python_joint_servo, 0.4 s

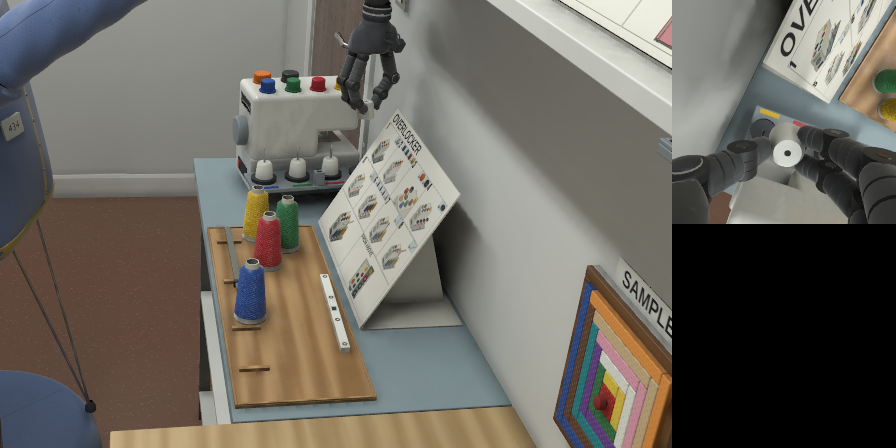R joints 130 -5 -124 67 -74 51 -61, 846 145 258, -1 0 -100, -79 -61 1, 21, tips 0 -22 176, 15 22 177, -15 21 177. Torso joints 469. Base. Camera 786 -1750 905, 1 90 -45, 100 3 8
arm.servo_j([2.268, -0.088, -2.160, 1.171, -1.285, 0.888, -1.062])
arm.gripper.move(0.021)
arm.move_thumb(0.000, -0.022, 0.176)
arm.move_index(0.015, 0.022, 0.177)
arm.move_middle(-0.015, 0.021, 0.177)
torso.move(0.469)
base.move(0.000, 0.000, 0.000)

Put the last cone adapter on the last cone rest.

arm.servo_j([2.190, -0.163, -2.140, 1.116, -1.239, 0.841, -1.031])
arm.gripper.move(0.006)
arm.move_thumb(0.000, -0.004, 0.169)
arm.move_index(0.015, 0.008, 0.172)
arm.move_middle(-0.015, 0.007, 0.172)
